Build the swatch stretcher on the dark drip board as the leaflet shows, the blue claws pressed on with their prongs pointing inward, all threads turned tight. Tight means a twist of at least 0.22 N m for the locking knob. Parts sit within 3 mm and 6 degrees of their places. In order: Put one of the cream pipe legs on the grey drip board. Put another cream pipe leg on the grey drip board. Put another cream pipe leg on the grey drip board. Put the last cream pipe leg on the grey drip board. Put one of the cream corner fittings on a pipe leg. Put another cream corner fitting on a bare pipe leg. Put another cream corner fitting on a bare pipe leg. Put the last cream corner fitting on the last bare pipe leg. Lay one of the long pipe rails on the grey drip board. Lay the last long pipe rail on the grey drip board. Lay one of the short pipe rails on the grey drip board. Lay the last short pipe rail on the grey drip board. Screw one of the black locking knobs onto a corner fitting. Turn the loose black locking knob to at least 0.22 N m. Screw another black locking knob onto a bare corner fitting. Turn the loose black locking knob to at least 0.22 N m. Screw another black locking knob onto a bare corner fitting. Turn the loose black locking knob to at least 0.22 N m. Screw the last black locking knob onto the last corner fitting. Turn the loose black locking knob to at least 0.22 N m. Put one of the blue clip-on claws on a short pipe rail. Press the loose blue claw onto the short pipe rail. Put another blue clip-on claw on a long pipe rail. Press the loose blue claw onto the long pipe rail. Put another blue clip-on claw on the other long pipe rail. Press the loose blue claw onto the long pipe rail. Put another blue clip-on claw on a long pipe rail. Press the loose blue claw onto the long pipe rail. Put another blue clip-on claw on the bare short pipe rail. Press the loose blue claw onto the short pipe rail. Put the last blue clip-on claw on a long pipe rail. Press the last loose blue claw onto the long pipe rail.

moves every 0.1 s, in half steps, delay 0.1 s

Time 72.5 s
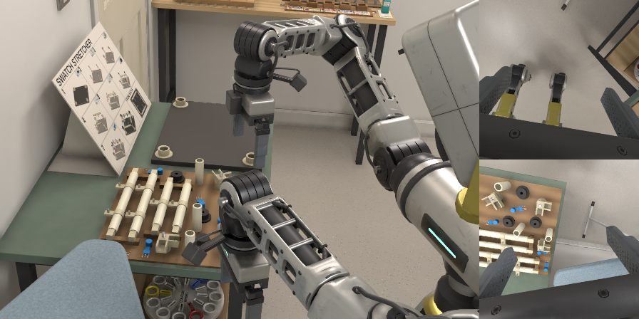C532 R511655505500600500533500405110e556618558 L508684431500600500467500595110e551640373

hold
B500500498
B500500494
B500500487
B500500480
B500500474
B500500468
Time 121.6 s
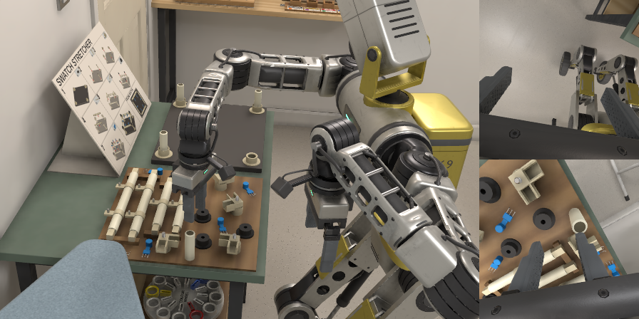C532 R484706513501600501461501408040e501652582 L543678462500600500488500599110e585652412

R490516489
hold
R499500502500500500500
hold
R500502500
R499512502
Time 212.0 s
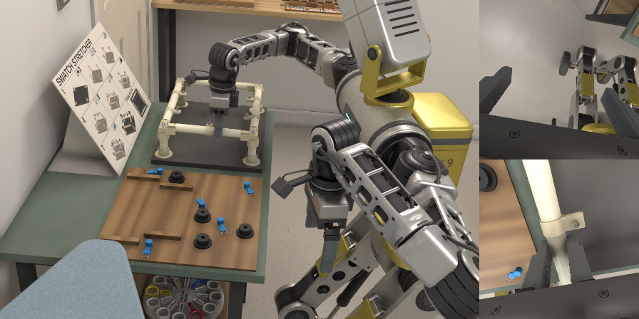C532 R495708610499600501506500600020e542660664 L543678463500600500488500599110e585651412

R500506500
hold
hold
hold
R500502500500500500513
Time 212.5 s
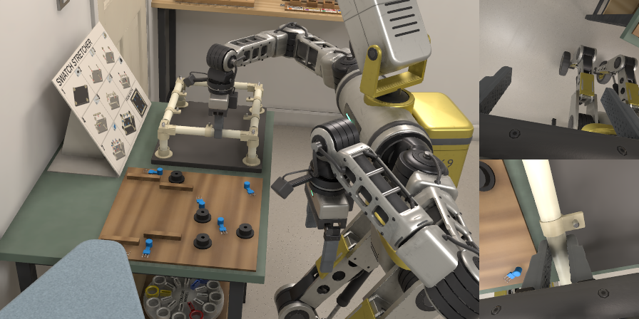C532 R495708610500600500506500600020e542660664 L543678463500600500488500599110e586651412

hold
hold
hold
R500496500
R499478502
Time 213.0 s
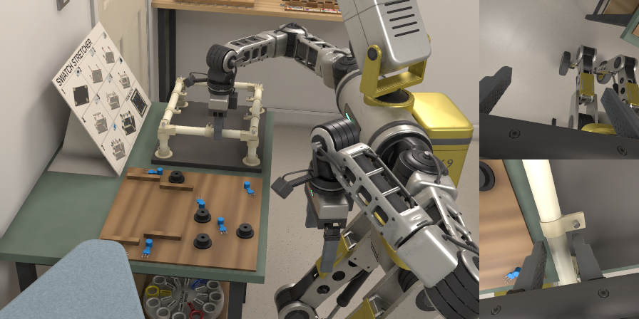C532 R495708610500600500506500600033e542660664 L543678463500600500488500599110e585652412

R498454499e494484498
R490426489500498500500e478478491
R476416478500490500510
R452458456500464500500
R432512438501438498500
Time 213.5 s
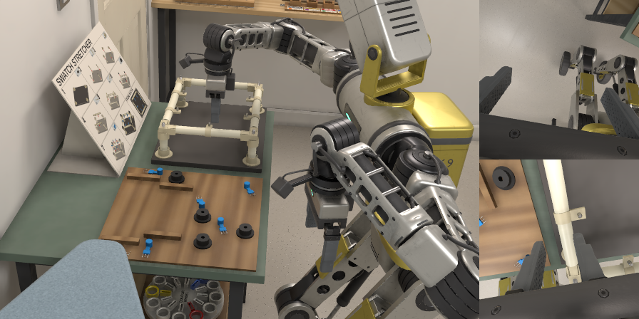C532 R487694603500600500488500599043e533657659 L543678463500600500488500599110e585651412

R429546436501422498500
R436556441500414500500
R443562448499412502500
R447566452501416503500
R460570463501432503500
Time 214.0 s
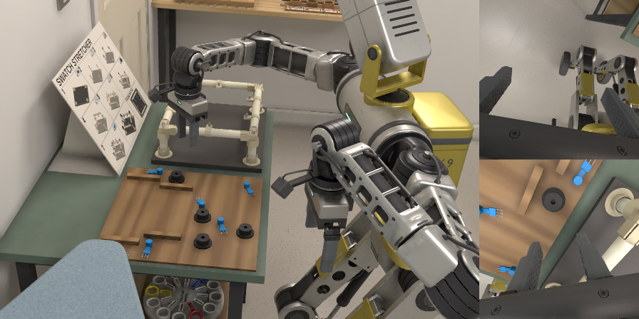C532 R473707590500600501428500569043e518663645 L543678463500600500488500599110e586651412

R473570476499448502500
R486558489499470502500
R495542497500488500500
R500522500500496500500
hold
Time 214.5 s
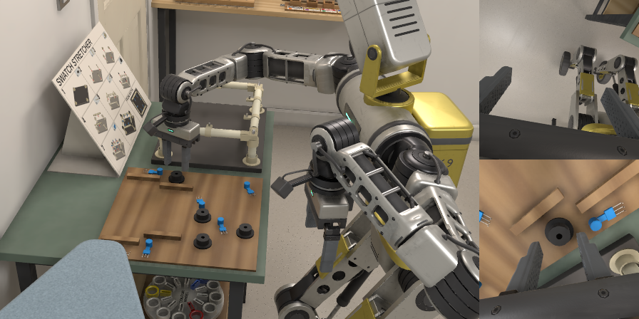C532 R469720586500600501412500548043e516668641 L543678463500600500488500599110e586651412

hold
hold
R500516500
R499530502
R499534502
R500528500
